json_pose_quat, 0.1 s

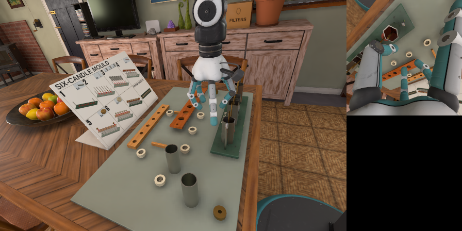R 469 93 174, 0 -1 -100, 98 18 0, 54, tips 0 -35 147, 111 -36 131, 21 28 147, -20 28 146, -113 -37 129. Base. Camera 275 525 455, 52 -64 -56, -82 -56 -12
{"arm": {"position": [0.469, 0.093, 0.174], "rotation": [0.002, 0.639, 0.769, -0.003], "gripper": 0.054, "thumb": [0.000, -0.035, 0.147], "index": [0.111, -0.036, 0.131], "middle": [0.021, 0.028, 0.147], "ring": [-0.020, 0.028, 0.146], "little": [-0.113, -0.037, 0.129]}, "base": [0.000, 0.000, 0.000]}

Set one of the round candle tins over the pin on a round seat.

{"arm": {"position": [0.482, 0.142, 0.168], "rotation": [0.000, 0.639, 0.770, 0.000], "gripper": 0.053, "thumb": [0.000, -0.034, 0.147], "index": [0.114, -0.037, 0.128]}}
